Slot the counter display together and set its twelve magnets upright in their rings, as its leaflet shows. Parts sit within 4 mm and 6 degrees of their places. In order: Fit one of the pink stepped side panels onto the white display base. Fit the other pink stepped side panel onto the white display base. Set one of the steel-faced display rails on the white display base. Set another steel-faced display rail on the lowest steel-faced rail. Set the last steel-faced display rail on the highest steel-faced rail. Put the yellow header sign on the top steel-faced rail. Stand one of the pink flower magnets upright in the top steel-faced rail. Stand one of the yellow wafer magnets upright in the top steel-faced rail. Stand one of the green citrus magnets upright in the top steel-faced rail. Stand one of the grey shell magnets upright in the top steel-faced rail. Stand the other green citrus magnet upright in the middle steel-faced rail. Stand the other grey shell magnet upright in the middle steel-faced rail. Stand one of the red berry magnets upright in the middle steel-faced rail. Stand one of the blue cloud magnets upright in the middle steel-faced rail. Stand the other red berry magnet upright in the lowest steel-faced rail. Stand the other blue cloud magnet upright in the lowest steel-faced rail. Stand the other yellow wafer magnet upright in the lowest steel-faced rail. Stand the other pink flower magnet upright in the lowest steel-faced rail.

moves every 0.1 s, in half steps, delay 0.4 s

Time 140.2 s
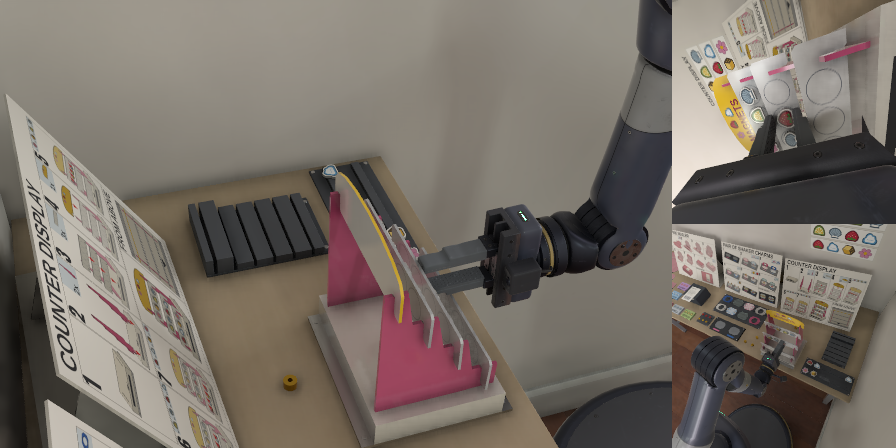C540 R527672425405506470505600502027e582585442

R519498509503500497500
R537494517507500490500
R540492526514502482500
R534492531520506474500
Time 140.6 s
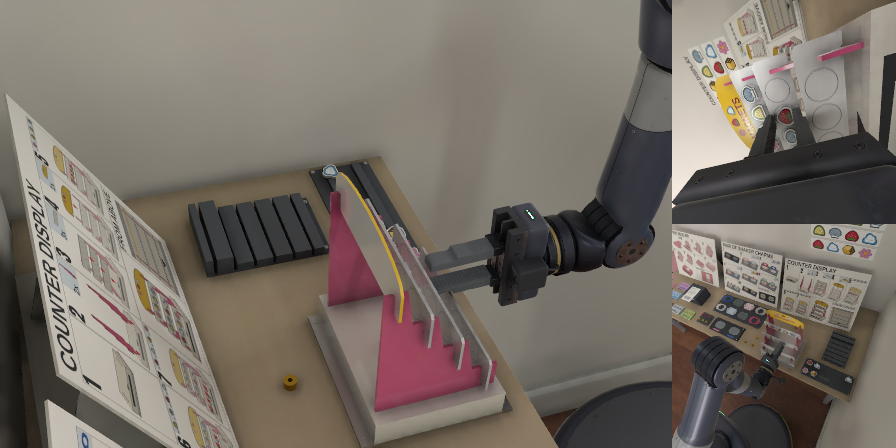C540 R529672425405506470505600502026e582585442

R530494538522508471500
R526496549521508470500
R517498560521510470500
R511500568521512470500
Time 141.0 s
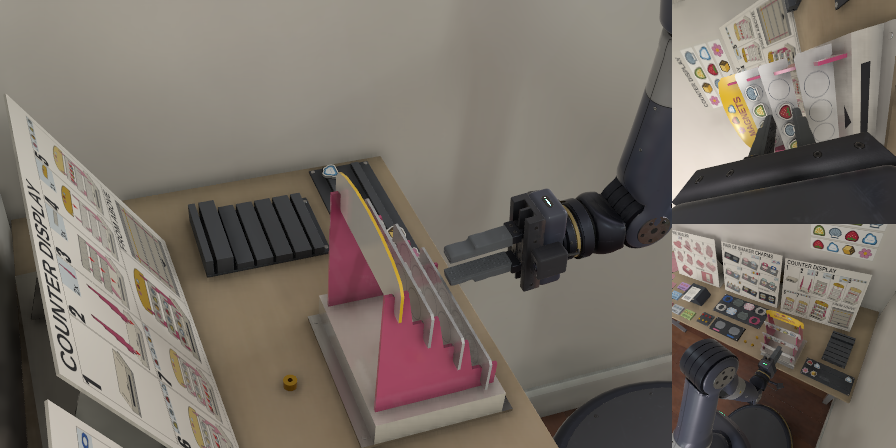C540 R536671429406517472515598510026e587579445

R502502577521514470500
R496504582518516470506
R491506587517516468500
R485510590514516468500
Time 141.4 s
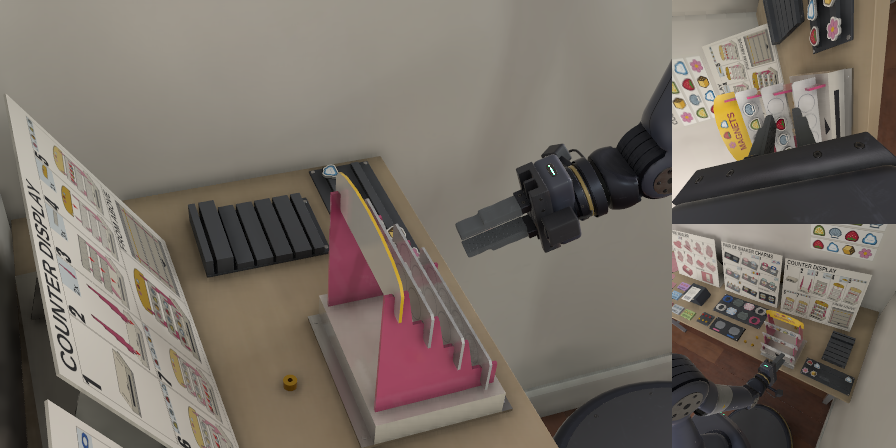C540 R540671440411541483537590523026e602565450

R476512592513516467500
R472514596511516465500
R468516595507514464500
R462518592504512463500
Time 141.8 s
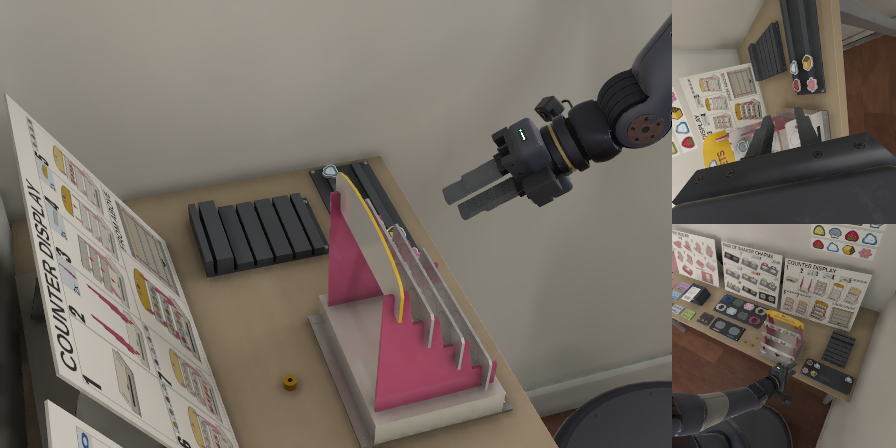C540 R539672458421562499559575529032e613557457

R456520592503508462500
R454522591500506462500
R450524581497504464500
R447524570494502464500
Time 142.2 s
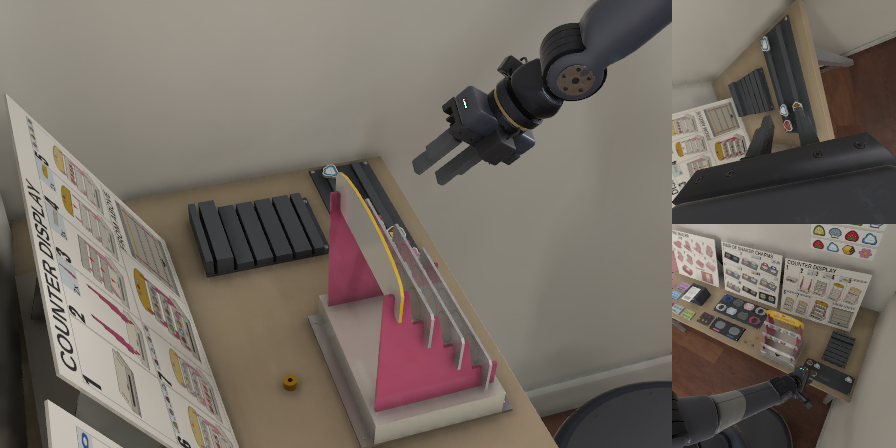C540 R532675478441580511579555526032e613558462

R445526559494498464500
R444526546493496466500
R445526532493492469500
R450524519491490473500
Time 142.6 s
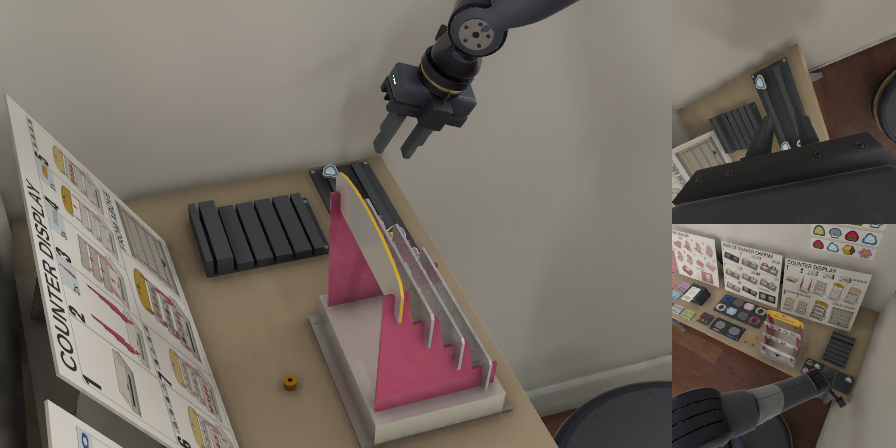C540 R523680494462592512591535523032e602566470

R457524507491490478500
R465522497494490484500
R478522493496492490500
R489524497497496494500
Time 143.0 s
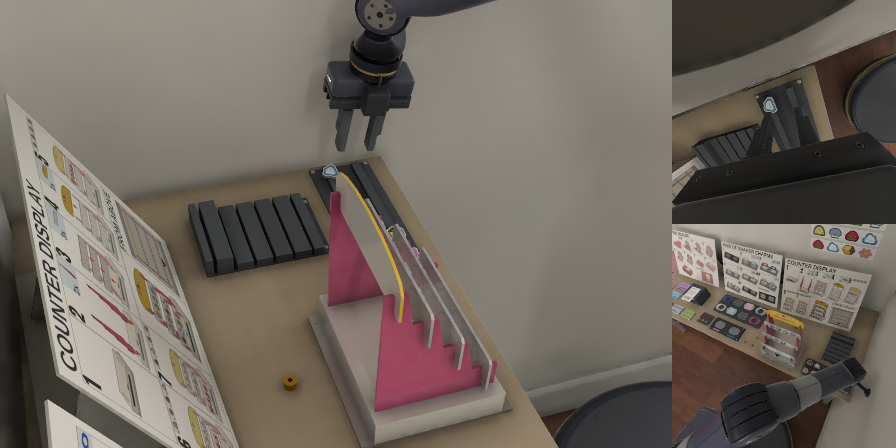C540 R509686505489599505596509526032e586583478

R497514500
hold
R501498499
hold
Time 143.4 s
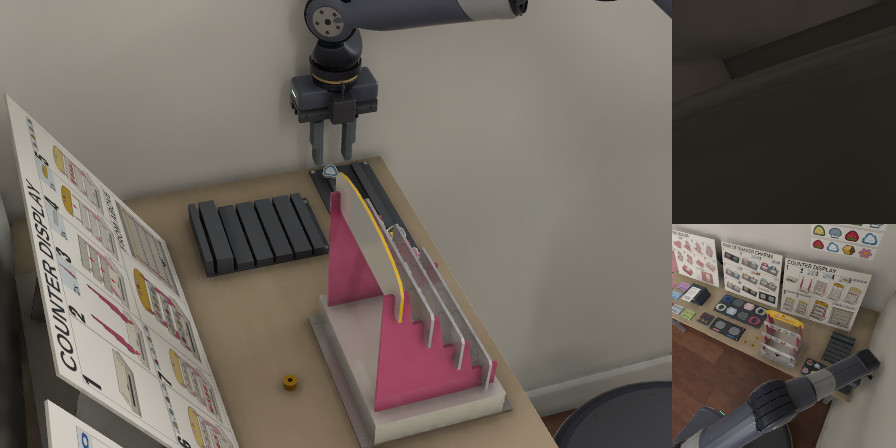C540 R503692505501600500595499532032e577599481

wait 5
R503508497
R503520497
R504522499
R503516500
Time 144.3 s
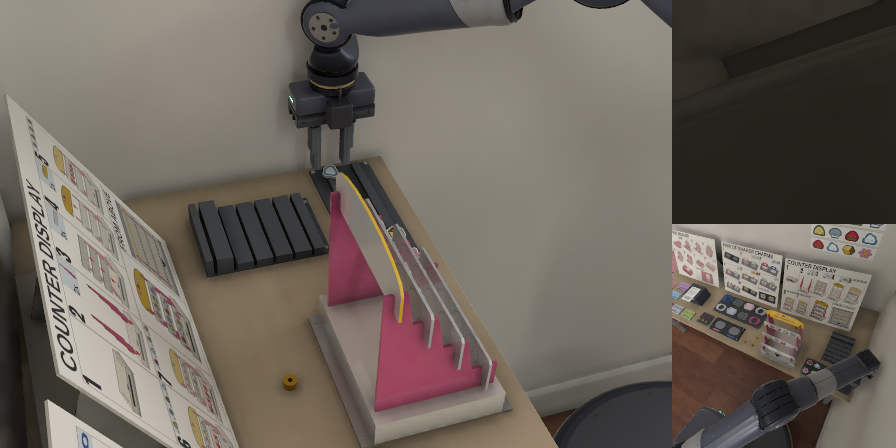C540 R502693505501600500595499532032e576602481

hold
hold
hold
R501498499500500500486
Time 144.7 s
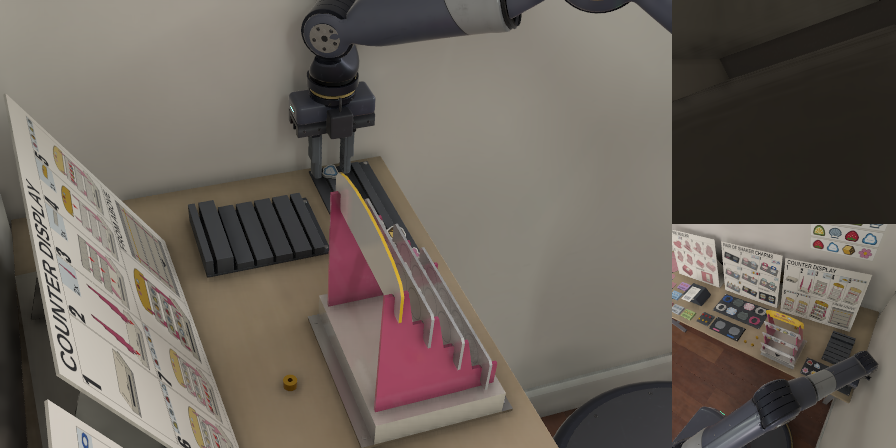C540 R502697505501600500595499532032e575603481

hold
hold
hold
hold
hold
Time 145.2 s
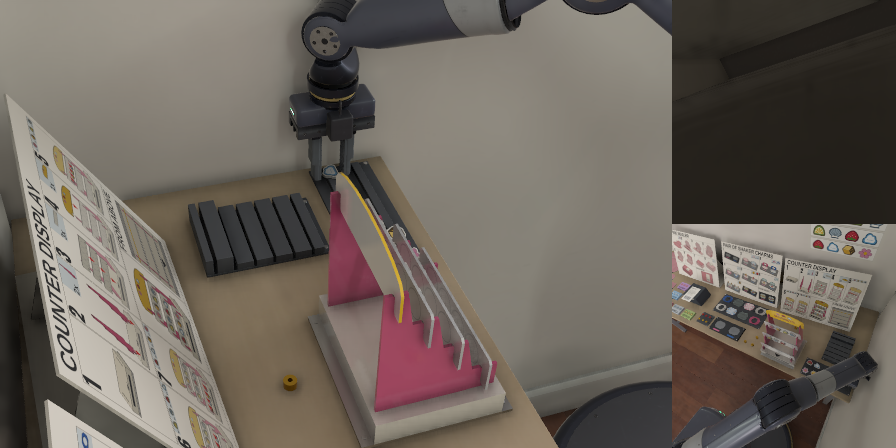C540 R502697505501600500595499532032e575604481

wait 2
R507478502503502503500
R514456503504504507500
R528448504508506514500
R541458500510508520500
R551462488510508526500
R555464477511508530500
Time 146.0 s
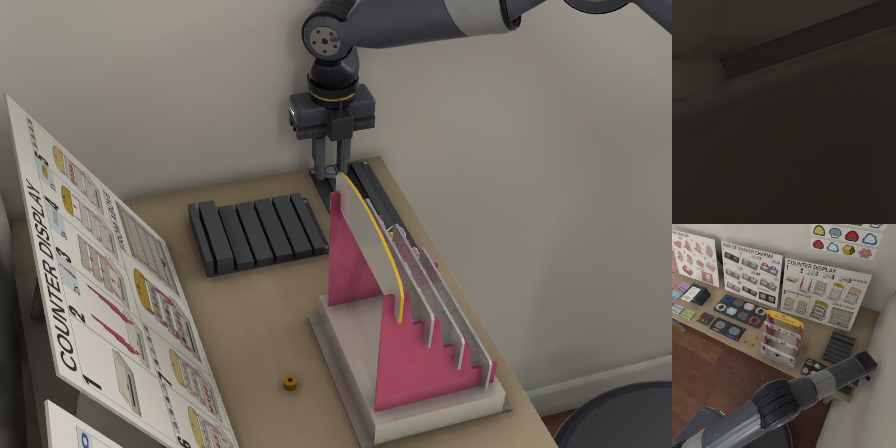C540 R503696505500600501595499531022e575602481

R557462464511504533500
R557464453510502534500
R558468442506498536500
R555472433504496537500
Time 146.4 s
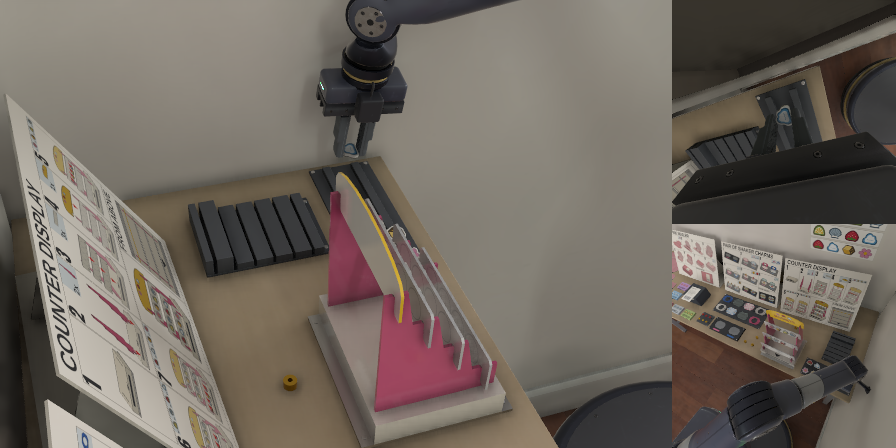C540 R510687504486599507596512527022e586584478

R550474427501494537500
R544476421498490537500
R539478421496490537500
R535480417493488536500
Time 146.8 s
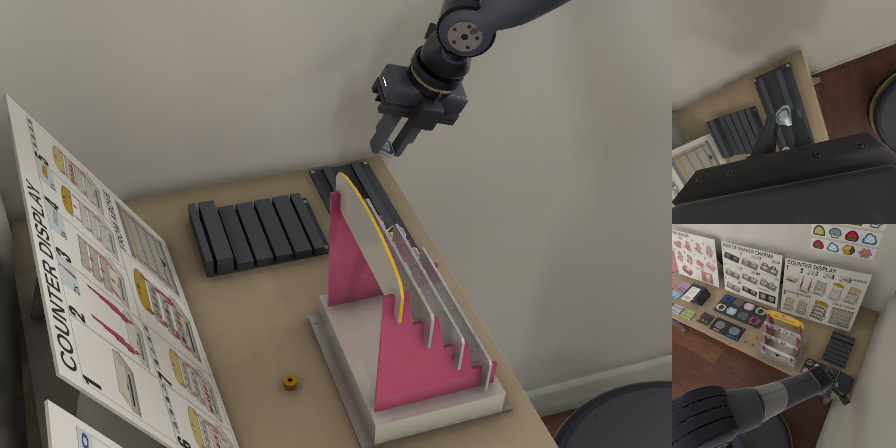C540 R522680494461591515590534527022e602566470

R529484411489486535500
R524486413487484533500
R519488417484484533500
R513492423483484532500
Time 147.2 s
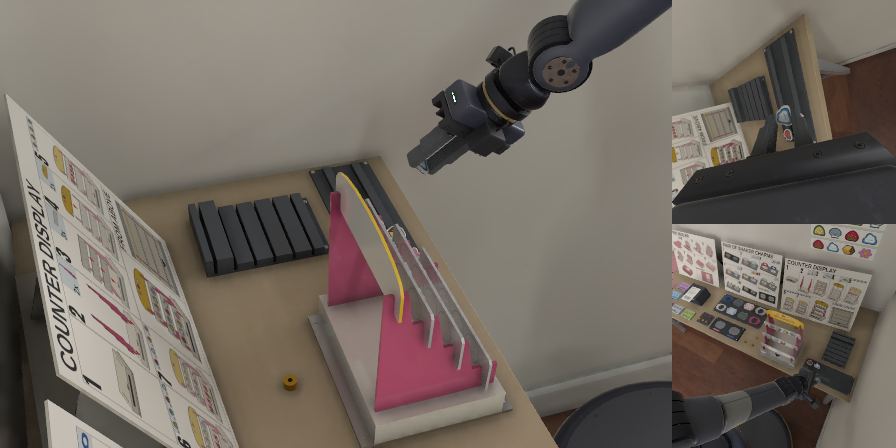C540 R532674478437577512575558531022e613558463

R506492427480486532500
R500494429478486529500
R494496435476486530500
R488500446476488530500
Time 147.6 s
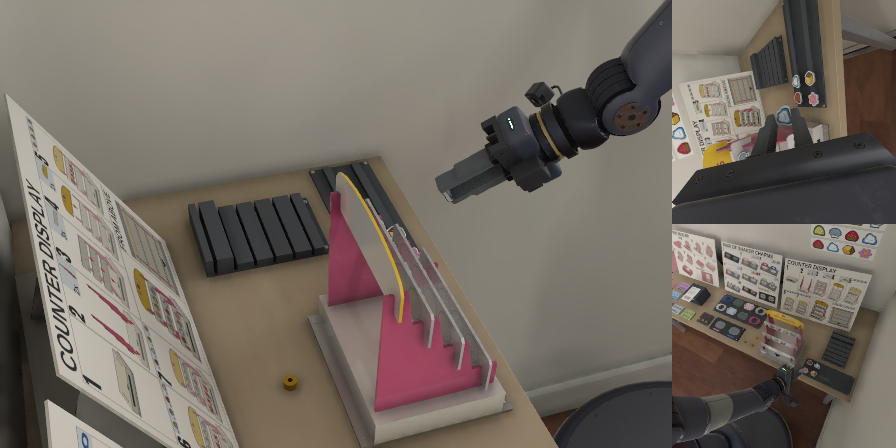C540 R538671460419558498555577532022e613558459

R482502454476490530500
R476502462475490529500
R473502471478492526500
R471504478481494523500
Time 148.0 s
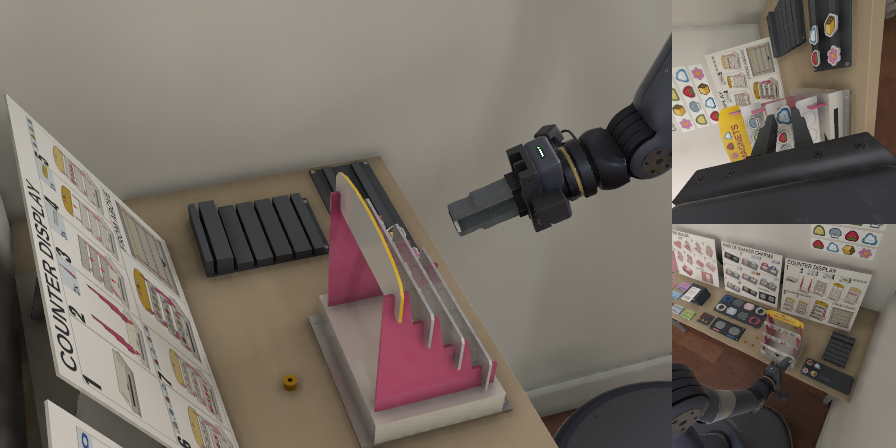C540 R538670445409538482533591523022e602564455

R471504483488496516500
R472504490
R485502495
hold
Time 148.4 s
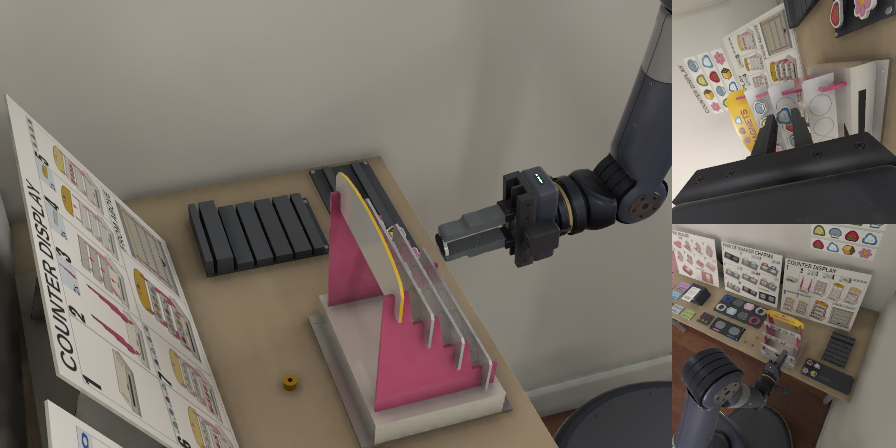C540 R533670436405514471512599508022e587578453

hold
hold
R501498501
hold
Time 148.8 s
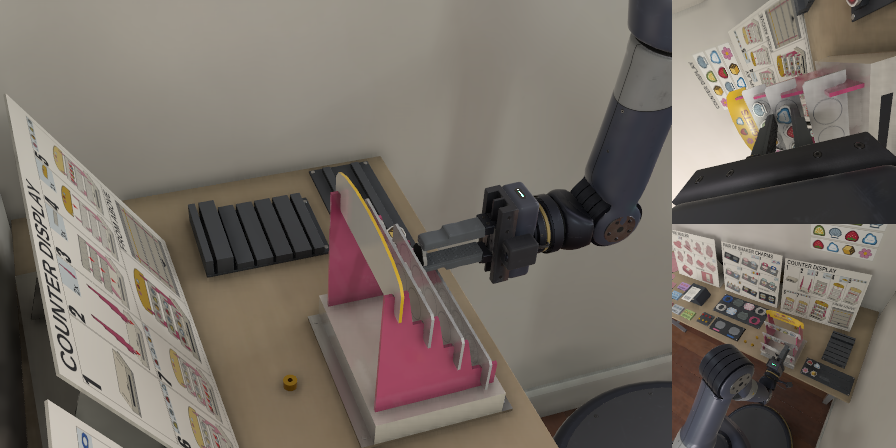C540 R527671433405505469505600503022e582584451

R500500503
hold
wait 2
R499498501
R494500500499500501500
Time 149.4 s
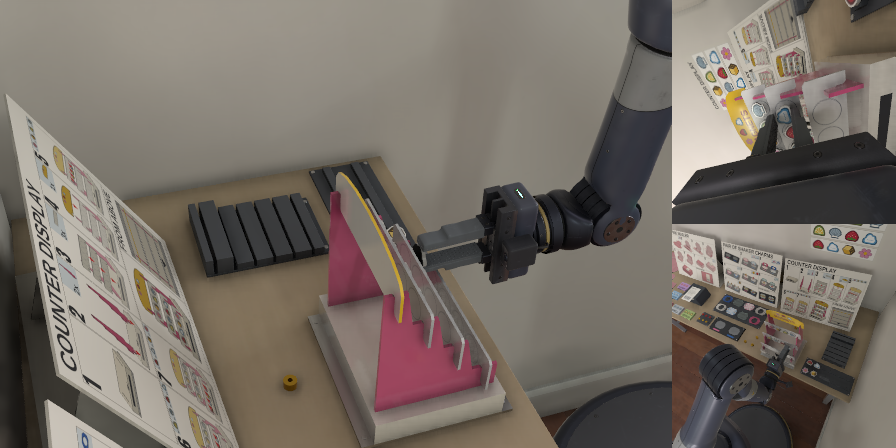C540 R527671433405506469505600503022e582584451

R494500500
R494500500500500500510
R497500500500500500503
hold
R500500500
R499498499
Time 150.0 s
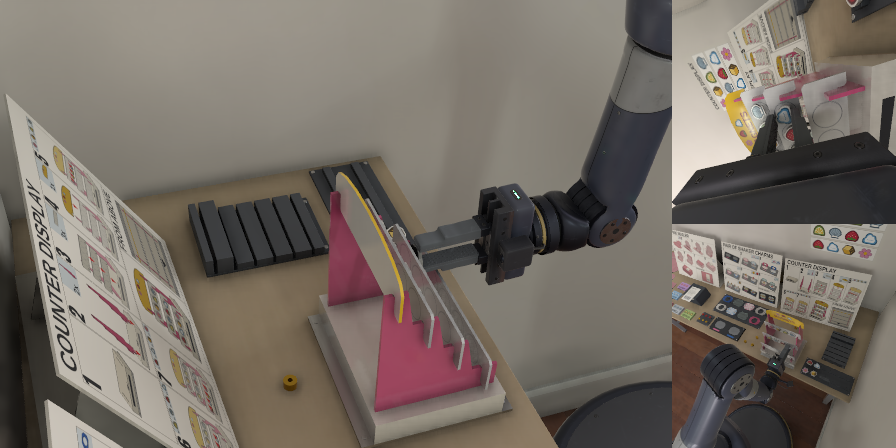C540 R526672433405505469505600502022e581585451

R497498500
R497498500
R497500500
R499500499
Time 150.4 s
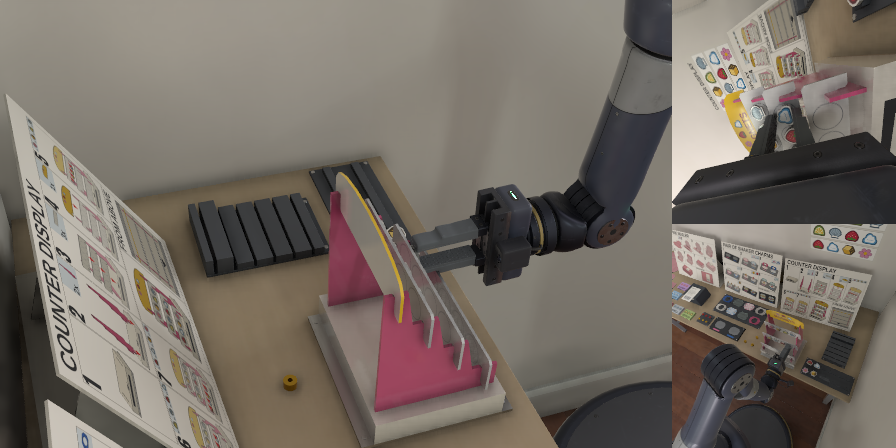C540 R526672433405505469505600502025e581585451

hold
hold
hold
hold
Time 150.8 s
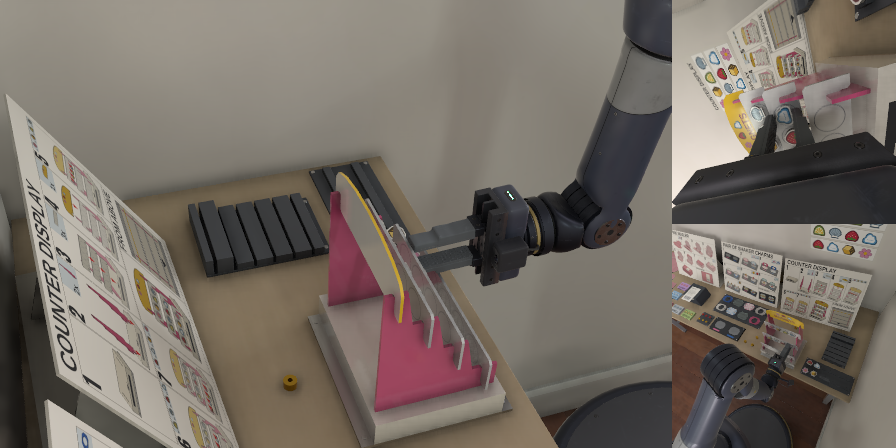C540 R525672433405505469505600502025e581585451

R506498503
R510498505
R514498506
R511498503
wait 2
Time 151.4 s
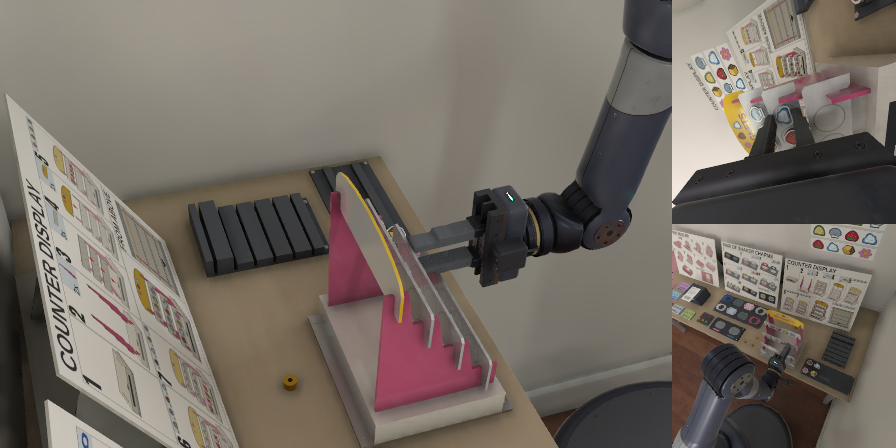C540 R525672433405505469505600502025e581585451

hold
R521498508509500498500
R538496514520500495500
R543494520540500493500
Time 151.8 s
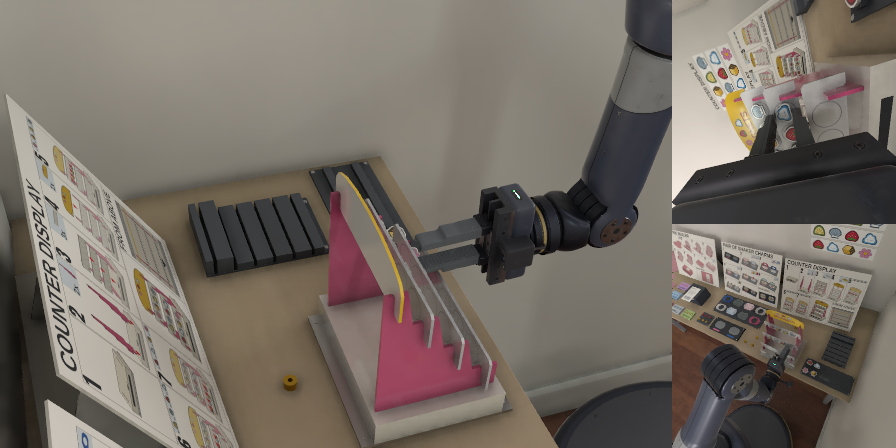C540 R527672433405505469505600502025e581585452

R542492522556500490500
R541492524567496487500
R537494526570492487500
R533498530571488486500
R530500530571486486500
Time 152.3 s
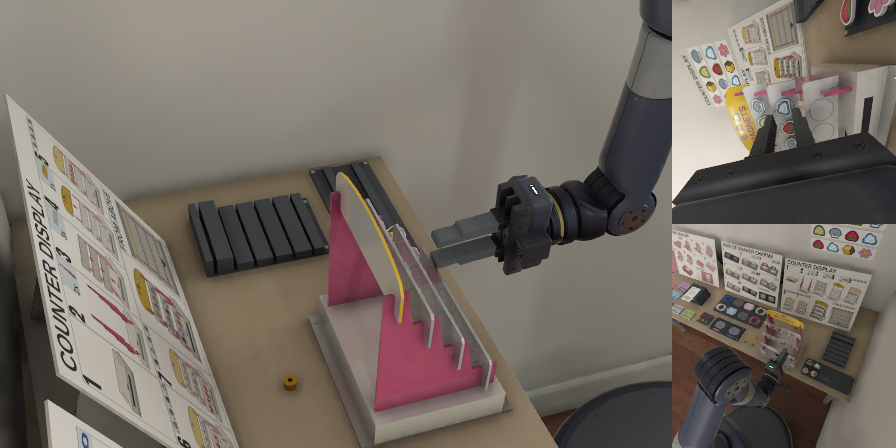C540 R533671436405513470508598518025e585580453

R526502531571482486500
R518504532573476485507
R513504535570474482500
R508506533569472480500
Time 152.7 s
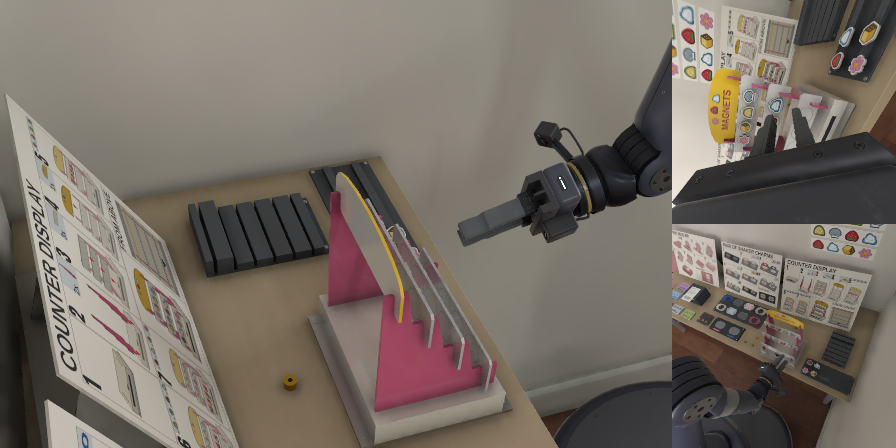C540 R541670441409536478514575565025e600566454

R503510530565468479500
R497512530562464476500
R492514529559460473500
R487514528555458471500
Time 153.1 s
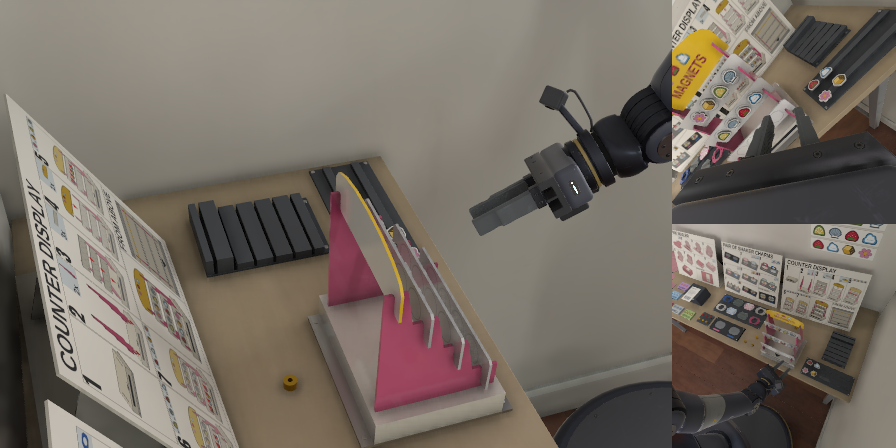C540 R545671448418555487505530595032e613557455

R483516526549456471500
R479518525545454469500
R476516522540452469500
R474516516533450467500
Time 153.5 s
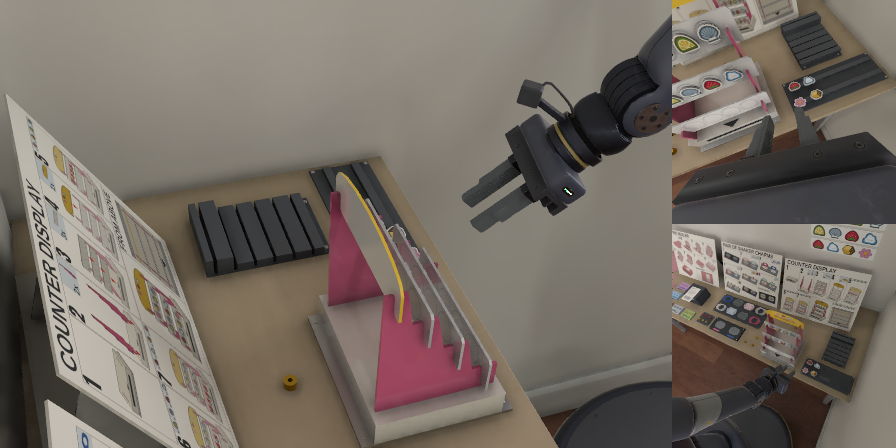C540 R545674455431572497479485597032e619555456

R471518513528448469500
R467522511527442467500
R462524505523440466500
R457524504518438467500
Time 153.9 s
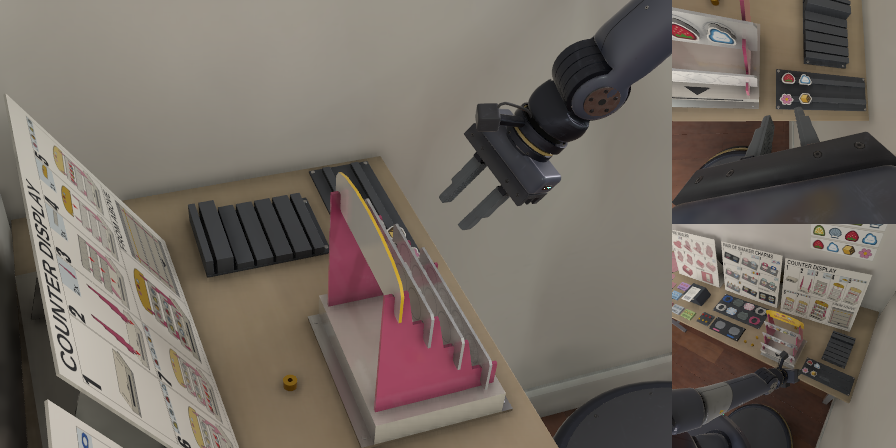C540 R540678460449586503443464574032e615556456

R455524498513434467500
R451524494508432468500
R452524489504436472500
R458524487501444477500
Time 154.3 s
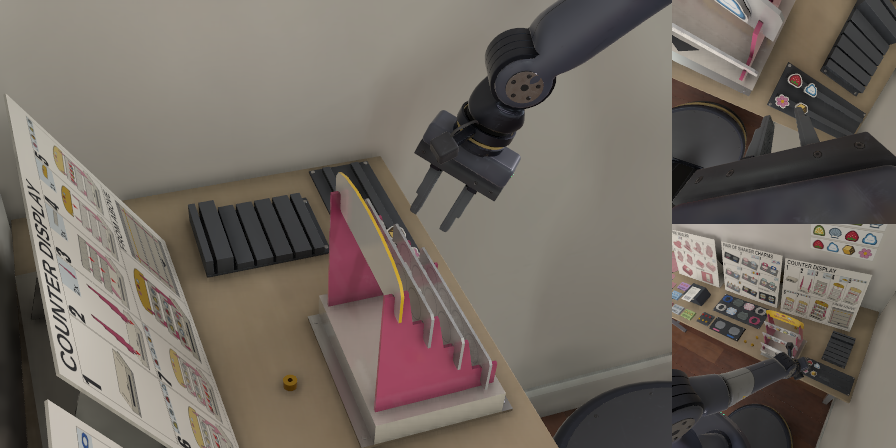C540 R533682462471596503411472536032e604563457

R471524489499460484500
R486526494499478493500
R497516500
R500506500500498500500
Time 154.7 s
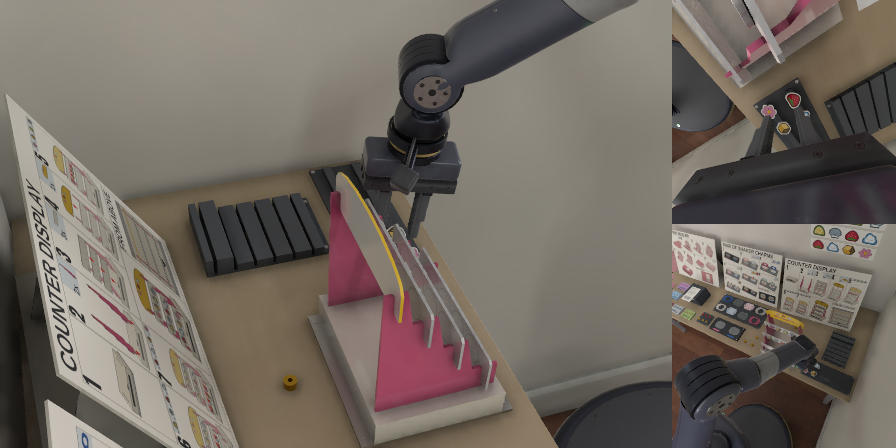C540 R522688460493600501401494487032e590575457

R501500501
hold
R501498501
R501508501499502501500
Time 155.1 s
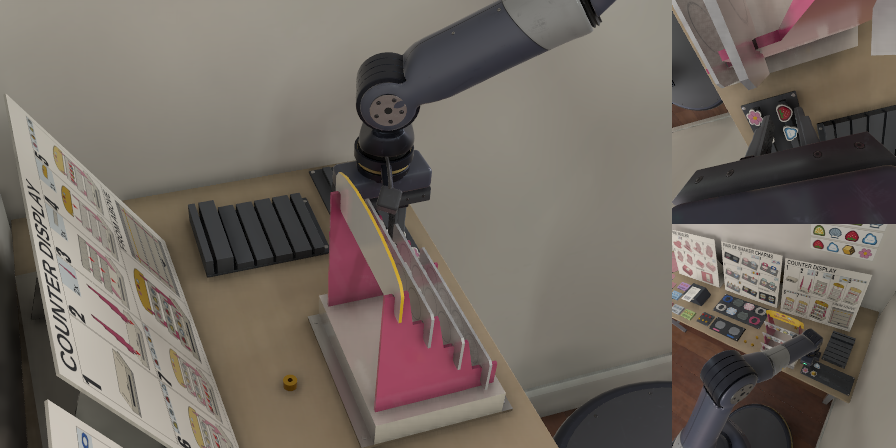C540 R518693459501600500406501467032e583582457

R501518501499506501500
R501522501
R501518501
R503510500
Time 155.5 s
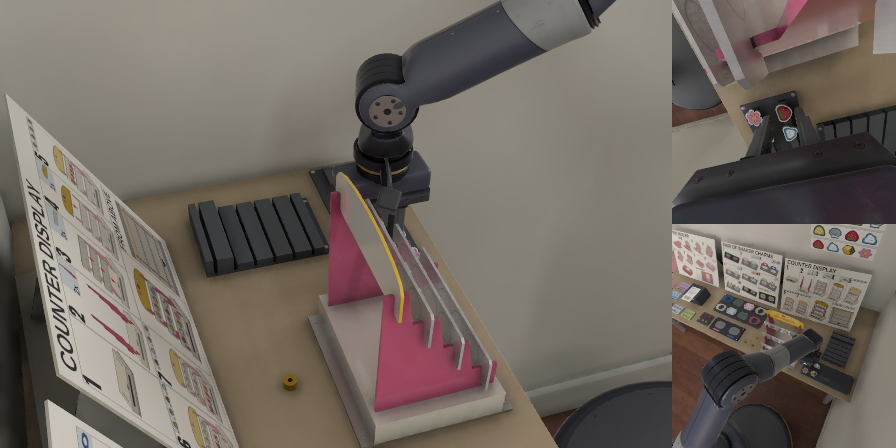C540 R517693459501600500406501467032e583582457

R503504500
hold
R501498501500500500486
hold
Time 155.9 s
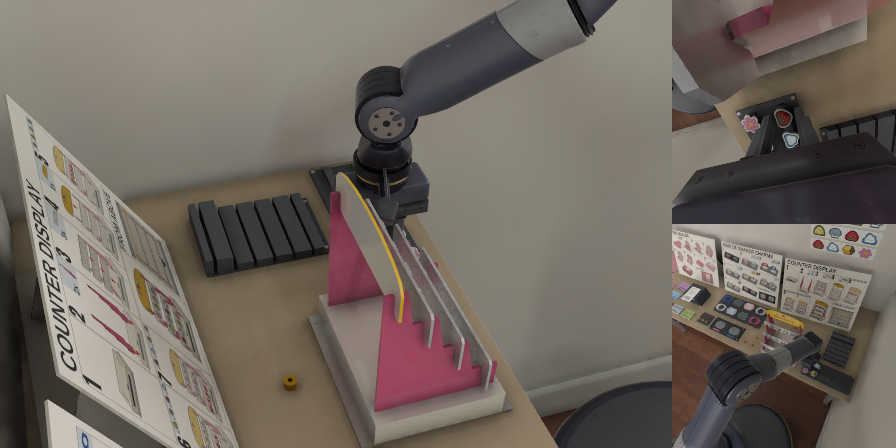C540 R518697459501600499405501470032e581585457

hold
hold
hold
R503498500501500501496
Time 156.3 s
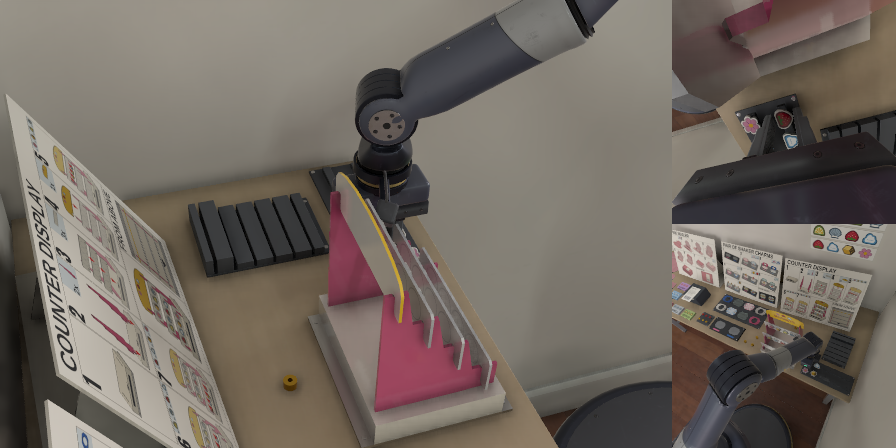C540 R518698459501600500405501470024e581585457

hold
R501498499500500500500
hold
hold
R506476503500502503500
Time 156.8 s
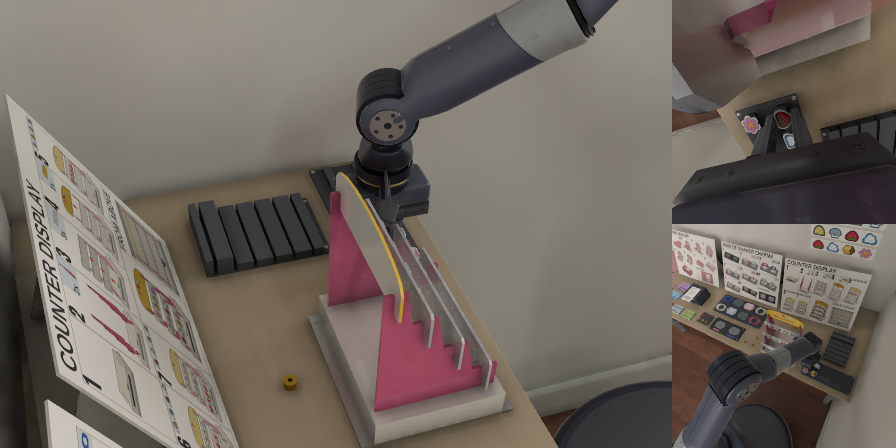C540 R518698459501600500405501469022e581585457

R514456503500504508500
R529454506498508521500
R542466502499510531500
R548472496498510537500
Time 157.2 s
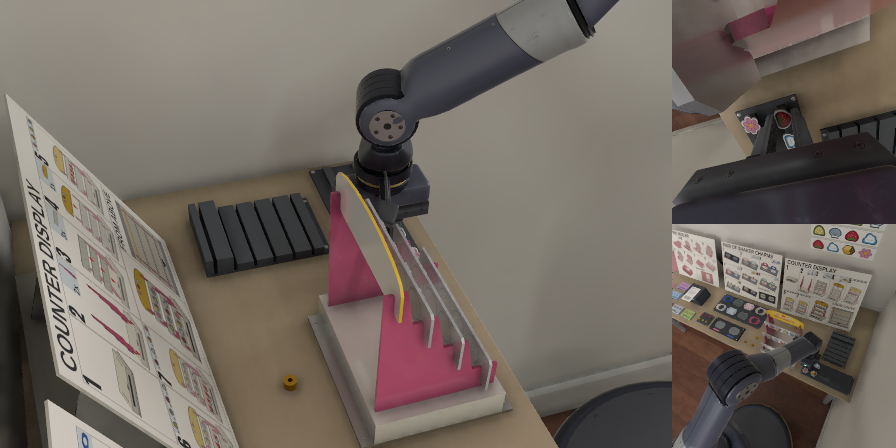C540 R518697459501600500405501470022e581585457

R549474485498508537500
R549476477497506538500
R547478468497504538500
R547482460497502538500
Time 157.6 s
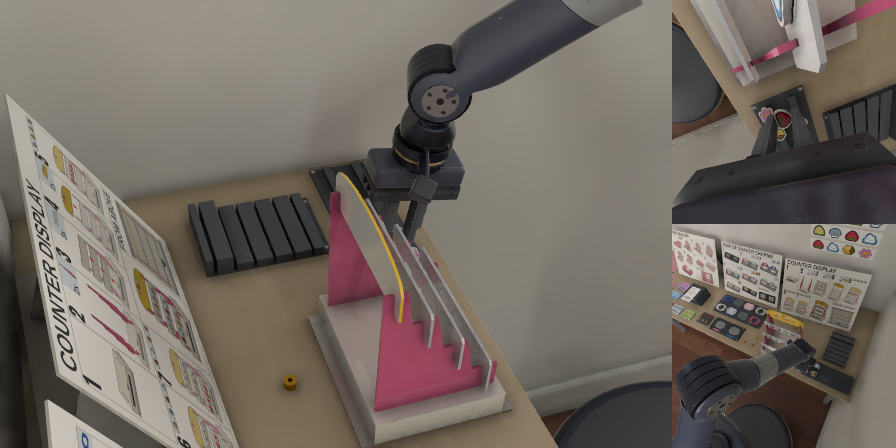C540 R524689459483599500405483475022e592573457

R546484452494500538500
R543486447493496536500
R539488442493494536500
R535492438491492535500
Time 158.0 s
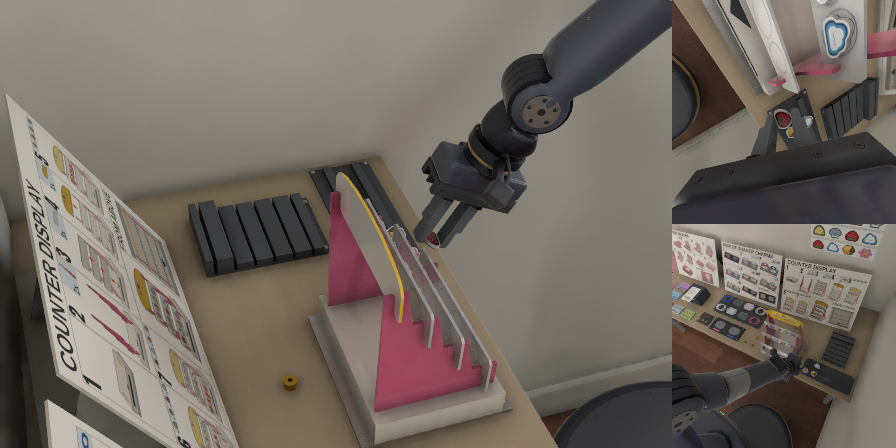C540 R535684454456590499412457480022e605562455

R532492438490492534500
R528494436490490534500
R524496437489488532500
R520500439489488532500
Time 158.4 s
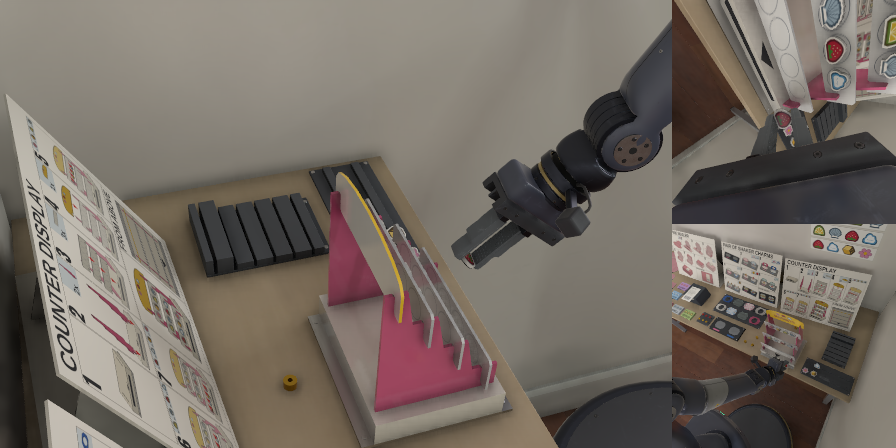C540 R544682442433574494428434480022e611559450

R515500443487490533500
R508502447487490533500
R502504452486490535500
R496504457484492536500
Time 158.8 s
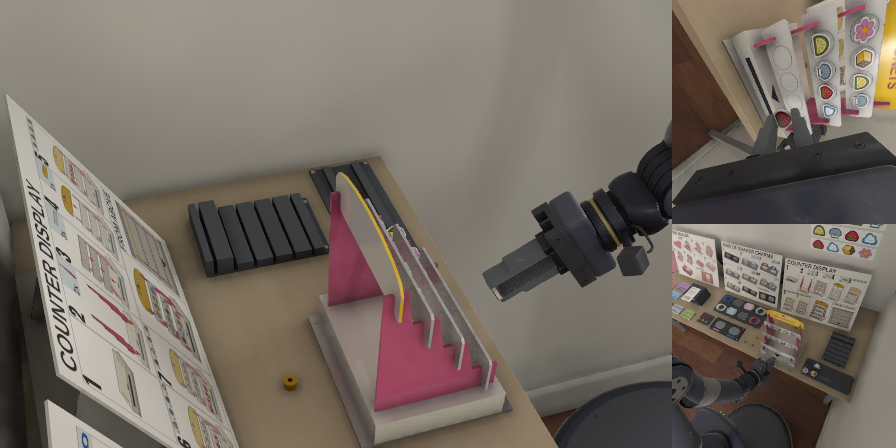C540 R550681428418555483447417481022e605563441

R493504466484494536500
R488506475484498533500
R484506485487498528500
R478504491492500518500
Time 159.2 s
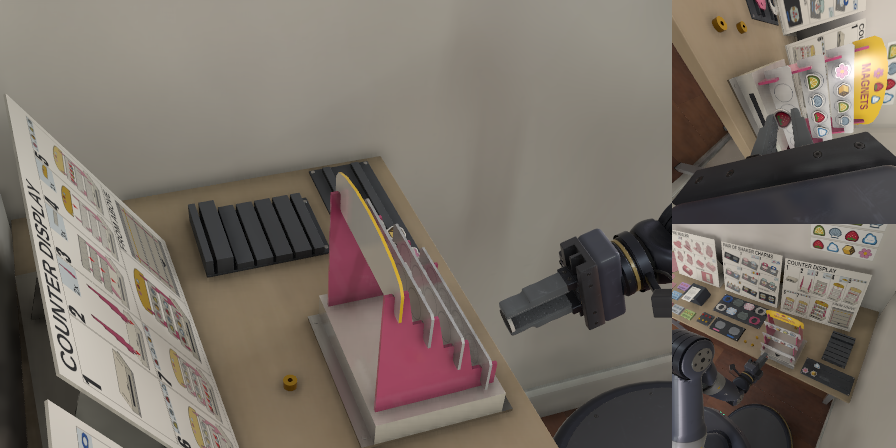C540 R551681418410535474468406486022e592578429

R473504492495500510500
R483502494
hold
hold
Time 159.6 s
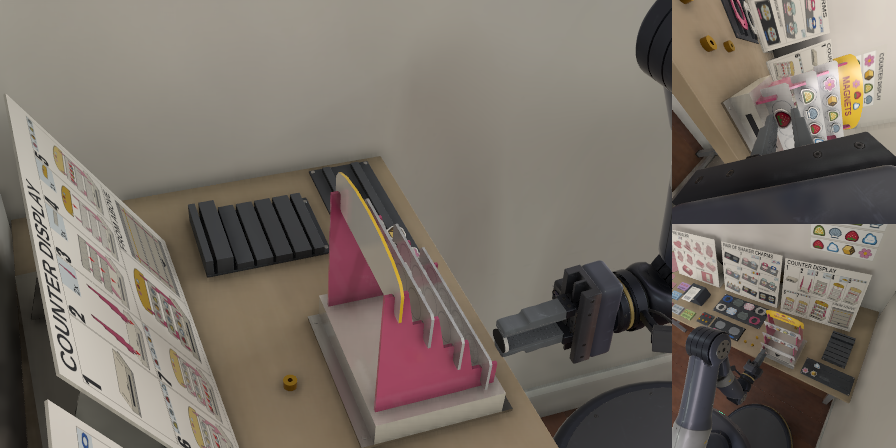C540 R548683412405508469492400496022e582596420

hold
R497500503
R494502503
R493502501
R494500500500500500510
